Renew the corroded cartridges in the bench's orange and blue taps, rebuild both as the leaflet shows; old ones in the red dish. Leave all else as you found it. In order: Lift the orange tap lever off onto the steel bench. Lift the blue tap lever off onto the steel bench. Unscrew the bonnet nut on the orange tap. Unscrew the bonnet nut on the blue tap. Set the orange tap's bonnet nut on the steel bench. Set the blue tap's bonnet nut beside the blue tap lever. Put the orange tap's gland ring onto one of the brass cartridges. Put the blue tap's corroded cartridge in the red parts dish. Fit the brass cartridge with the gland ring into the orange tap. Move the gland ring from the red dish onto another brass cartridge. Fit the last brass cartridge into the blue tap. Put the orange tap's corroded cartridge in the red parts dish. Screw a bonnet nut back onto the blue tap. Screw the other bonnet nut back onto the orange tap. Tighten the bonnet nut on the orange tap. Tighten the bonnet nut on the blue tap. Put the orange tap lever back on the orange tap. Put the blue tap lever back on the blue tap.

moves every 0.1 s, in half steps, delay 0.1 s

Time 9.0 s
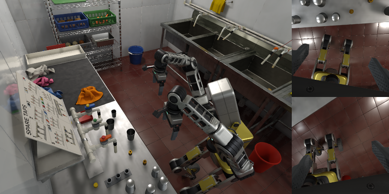C543 R529682463500600500475500597110e580660502 L540678385500600500475500597110e595658355

hold
R500496500 L500496500
R500488500e500488500 L500488500e500488500
R500476500e500474502 L500476500e500472498
R500464500e500462502 L500464500e500462498
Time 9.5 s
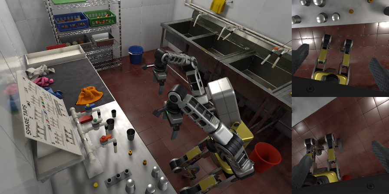C543 R529679463500600500475500597110e580658502 L540675385500600500475500597110e595655355

R500454500e500458498 L500454500e498460504
R500448500e500456494 L500448500e502456514
R500452500e500456496 L500450500e504454516
R500458500e500458500 L500456500e502456504
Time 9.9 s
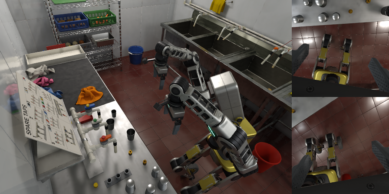C543 R529669463500600500475500597110e580650501 L540666385500600500475500597110e595648356

R500460500e500458500 L500460500e500460498
R500460500e500460500 L500460500e500460500
R500458500e500460500 L500460500e502460502
R500462500e500460500 L500462500e498462496
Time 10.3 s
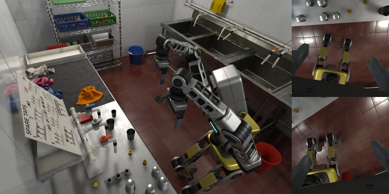C543 R529659463500600500475500597110e580639501 L540655385500600500475500597110e596636357

R500464500e500460502 L500462500e498462494
R500460500e500460500 L500460498e500460500
R500460500e500460500 L500462500e500460500
R500460500e500460500 L500460502e500460502
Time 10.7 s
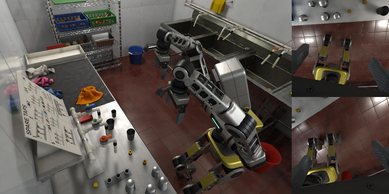C543 R529650463500600500475500597110e580630501 L540647385500600500475500597110e596628357

R500460500e500460500 L498460500e500460500
R500460500e500460500 L500460500e498460496
R500468500e500462504 L500468500e496462486
R500478500e500470508 L500478500e500468486
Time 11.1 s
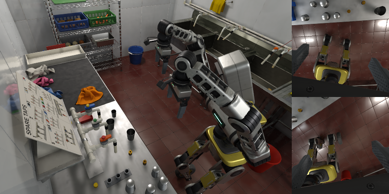C543 R529643463500600500475500597110e580623501 L540639385500600500475500597110e596621357

Le502482492
R500498500
hold
hold
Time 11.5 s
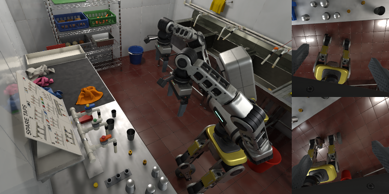C543 R529641463500600500475500597110e580619502 L540637385500600500475500597110e595617354

hold
B500500498
B500500492
B500500482
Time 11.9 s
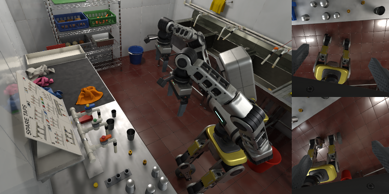C543 R530641464500600500476500597110e581619503 L540637386500600500476500597110e595617355

B500500472
R500500502 B501500462
R500500502 B501500453
R500500502 L498500502 B501500446
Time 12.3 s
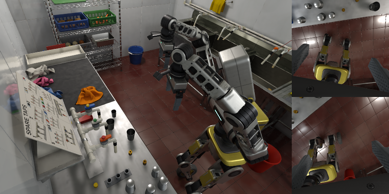C543 R535641476500600500487500599110e591619508 L536637397500600500487500599110e588617360

B500500439
B500500433
R502500501 B501500428
B501500424
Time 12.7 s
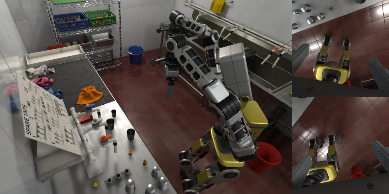C543 R550641495500600500507500600110e610620516 L534637418500600500507500600110e577617371

B501500422
B501500421
B501500422
R500498500 B501500423
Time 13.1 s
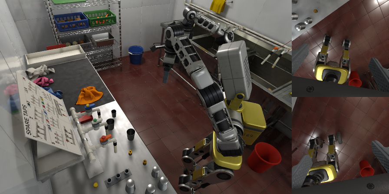C543 R568641511500600500528500596110e628620519 L537637439500600500528500596110e570617382

B501500426
B501500430
B501500435
R499500499 B501500442
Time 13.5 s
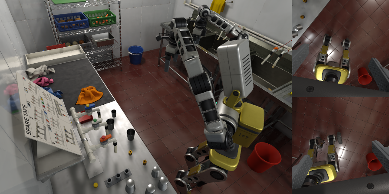C543 R593641525500600500551500586110e656620517 L545637463500600500551500586110e562617402

B500500449
B500500457
B500500466
R498500499 B501500476
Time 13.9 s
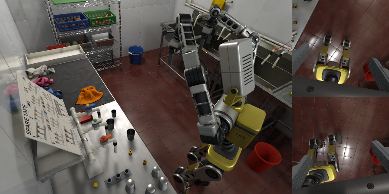C543 R606641529500600500561500579110e667620514 L551637474500600500561500579110e561617410

L498500499 B501500486
R496500499 L497500498 B501500495
B507500500
B517500500
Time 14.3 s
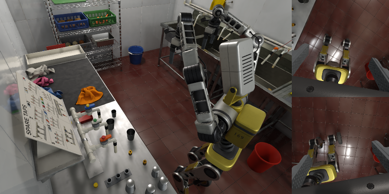C543 R609641531500600500564500577110e670619513 L552637477500600500564500577110e560617414

B528500498
B537500496
B546499496
L500500500 B553499496
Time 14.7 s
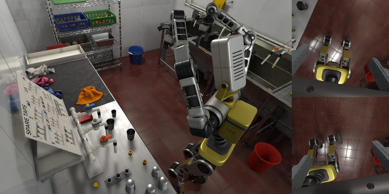C543 R598641541500600500565500576110e659619522 L541637487500600500565500576110e548617425

B559500495
B563500495
B566500495
B566500495
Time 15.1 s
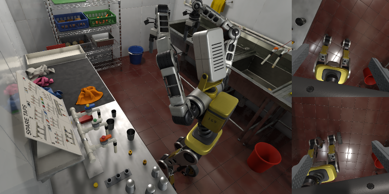C543 R582641557500600500565500576110e645619535 L523637504500600500566500575110e533617438

B565500495
B562499495
B557499495
B551500496
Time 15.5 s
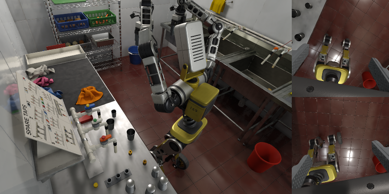C543 R560641579500600500567500574110e621619558 L501637527500600500567500574110e506617463

B544500497
B536500497
B526500498
B516500499
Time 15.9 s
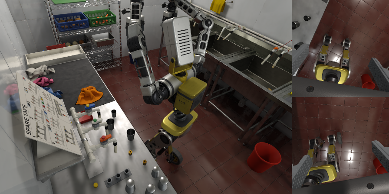C543 R549641589500600500567500574110e611619567 L490637538500600500568500574110e496617473

hold
B501500504
B500500512
R500500500 B501500520
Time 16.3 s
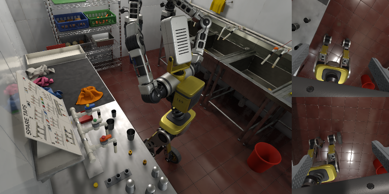C543 R547641590500600500567500574110e608619569 L488637538500600500567500574110e493617476

B502500528
L498500499 B503500536
R498500499 B504500543
L498500499 B504500549
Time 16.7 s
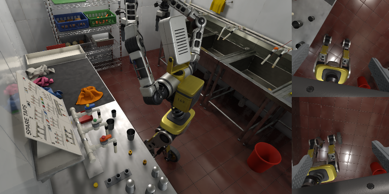C543 R536641589500600500559500580110e600619573 L482637531500600500560500580110e493617470

B504500555
B504501561
B505501566
L499500499 B505500570
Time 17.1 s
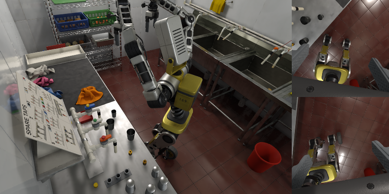C543 R515641582500600500544500590110e581619578 L472637516500600500545500589110e493617458

R497500500 B505500574
B505500577
L501500497 B505500580
B506501581
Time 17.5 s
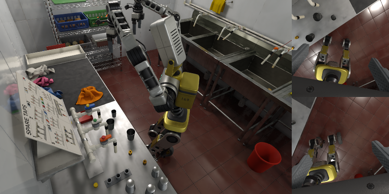C543 R486641567500600500520500598110e549619579 L462637492500600500520500598110e499617440

B506501582
B506500581
B505500581
B505501579
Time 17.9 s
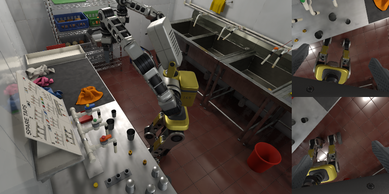C543 R464641545500600500495500600110e522619573 L459637466500600500495500600110e508617425

B505501577
B505500573
B505500569
B505500565
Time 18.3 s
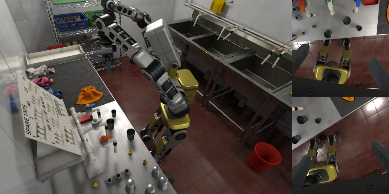C543 R451641524500600500475500597110e504619565 L462637446500600500475500597110e516617417

B504500560
L500500500 B504500554
R502500502 B503500547
B503500541
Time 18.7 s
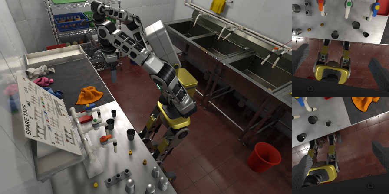C543 R442641502500600500456500590110e484619550 L468637428500600500457500590110e529617408

L500500502 B502500534
B502500526
R500500502 B501500518
R501500504 L500500502 B501500510
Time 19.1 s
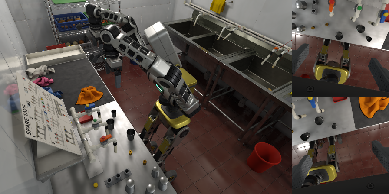C543 R440641492500600500449500586110e478619544 L472637420500600500449500586110e534617406

hold
hold
hold
hold
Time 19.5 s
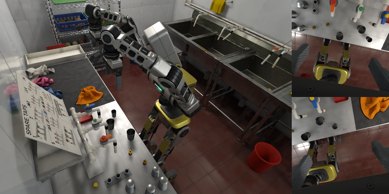C543 R440641492500600500449500586110e477619543 L472637420500600500449500586110e534617406

E501501
E515510
E542529
E571549
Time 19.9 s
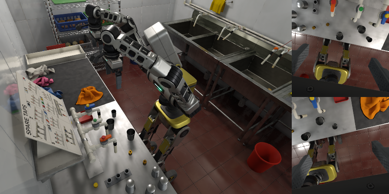C543 R440641492500600500448500586110e477619543 L472637420500600500449500586110e534617406

E587561
E582557
E556539
hold
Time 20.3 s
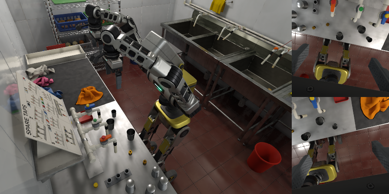C543 R440641492500600500448500586110e477619543 L472637420500600500449500586110e534617406

hold
hold
hold
hold
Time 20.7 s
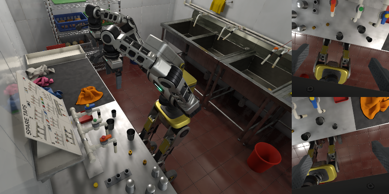C543 R440641492500600500448500586110e477619543 L472637420500600500449500586110e534617406

hold
hold
R499500502
R500498506499502502500
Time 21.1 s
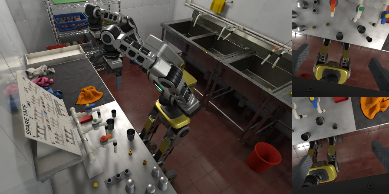C543 R440641492500600500448500586110e477619543 L472637420500600500449500586110e534617406

R498498512499504502500
R497496519497508503500
R498494524496510505500e515500520
R497494531495512503500e518500525
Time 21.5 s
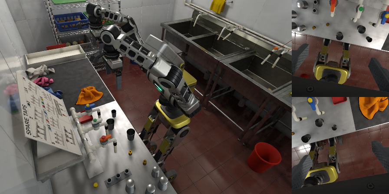C543 R439640496498600498453501588110e479620547 L472637420500600500449500586110e534617406

R498492537495514503500e518504528
R497494541493516505500e519508534
R497494547491516505500e522512539
R497496553491518505500e525514542
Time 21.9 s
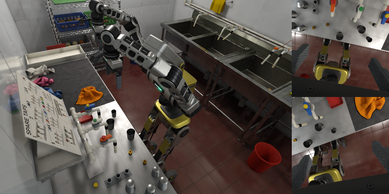C543 R439639505494600493464505593110e483622554 L472637420500600500449500586110e534617406

R498500556489520504500e525518545
R498502558488522505500e525522547
R498506558486522504500e526526550
R501512558485520503500e526532550
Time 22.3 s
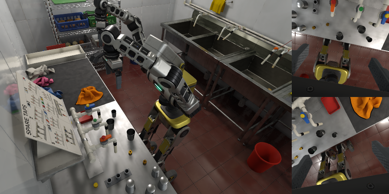C543 R438639516489598486477512597110e488625562 L472637420500600500449500586110e534617406

R502518557483520501500e524538549
R499522554482520500500e523544548
R499526548482518500500e517548545
R499532541480516499500e512552544
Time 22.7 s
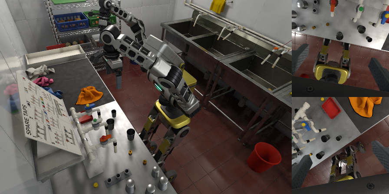C543 R438643528485595474491525596110e493633573 L472637420500600500449500586110e534617406

R499536533480514496500e509556539
R495538525480514496500e503560534
R493540515478512495500e496564530
R490540502477510494500e489566525
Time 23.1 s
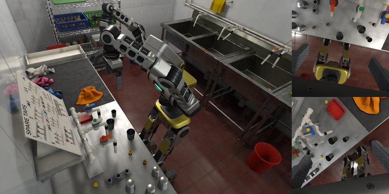C543 R437652535484589458504543590110e495650584 L472637420500600500449500586110e534617406

R485540490477512494500e480566517
R478538476477512494500e475564511
R474532465478514492500e466564503
R469526453476514491500e455558494
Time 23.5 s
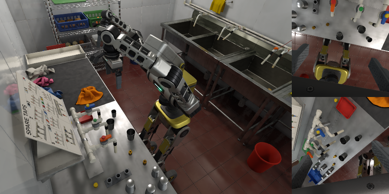C543 R433661530483581444515558580110e489664586 L472637420500600500449500586110e534617406

R466520440478514489500e449552486
R468512429481514489500e443542478
R472504419482510490500e439534470
R475500408486506491500e435524459
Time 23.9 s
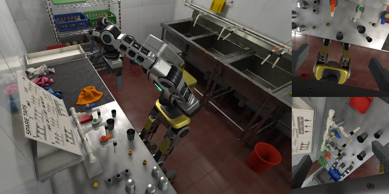C543 R427663517484574435526567570110e480672583 L472637420500600500449500586110e534617406

R480504400492498494500e435510453 Le503496497
R488514393501488496500e437498447 Le501500498
R495526391510478501500e440490441
R500538401517472504500e445482438
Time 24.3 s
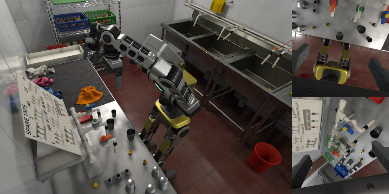C543 R423666495490573432525567569110e465675573 L472637420500600500449500586110e534616406

R505548416523468506500e454482443
R508552428526464509500e460480442
R509554437529464509500e465472442
R511554447529464509500e471472444
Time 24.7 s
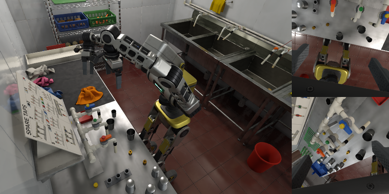C543 R424678475503586449499551586110e452669556 L472637420500600500449500586110e534617406

R512550455528466510500e477474449
R510546464528468510500e481472451
R508540472526472509500e484470450
R505536478526474509500e489472457
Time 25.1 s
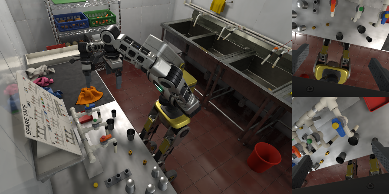C543 R426688467507595470474531592110e448663545 L472637420500600500449500586110e534617406

R503530484524476509500e492472460
R502526488522478508500e496474465
R501522493519482508500e497476469
R500518494518484507500e499480473
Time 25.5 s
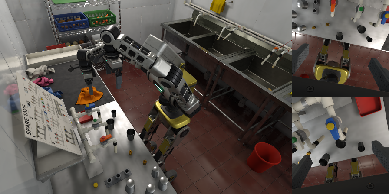C543 R427694464504599488457513590110e447657537 L472637420500600500449500586110e534617406

R500514497516488506500e501482477
R498510499513490506500e501486483
R497508500509492505500e500490487
R499506502506494502500e501492490
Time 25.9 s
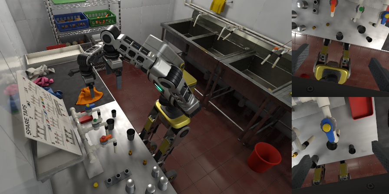C543 R427697464500600498450502586110e447654533 L472637420500600500449500586110e534617406

R500504500504496501500
hold
hold
hold
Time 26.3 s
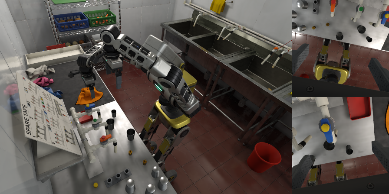C543 R427697464500600500448500585110e447653532 L472637420500600500449500586110e534617406

R498502496500500500460 L497514495500500500460
R496506492500500500460 L493532489500500500460
R494512485500500500460 L487558478500500500460
R492518478500502500470 L483578470500500500470
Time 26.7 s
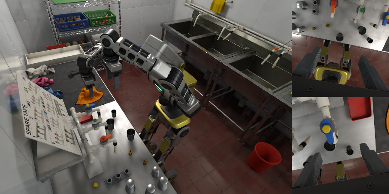C543 R426698462500600500448500585069e447654531 L471642418500600500449500586070e535617404

R490524471 L481590466e506514455
R489526467 L480594465e502516460
R489524470 L481594466e497520461
R491520477 L481594466e493524465
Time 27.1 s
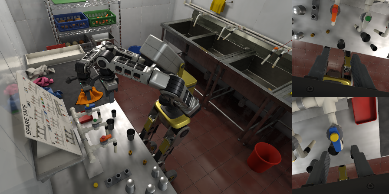C543 R424704455500600500449500586040e445655524 L466665410500600500449500586040e535622392

R493514484 L480594465e489528467
R498508490 L479594466e486530470
R500504494 L480592468e483532473
L481592466e482536475
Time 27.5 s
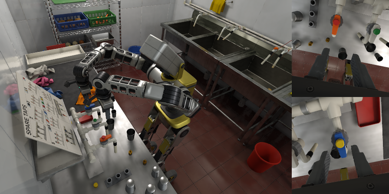C543 R423706453500600500449500586040e444656521 L462683403500600500449500586040e533626387

L481592466
L482586469e479548469
L487564476e482540475
L492540485e490524487
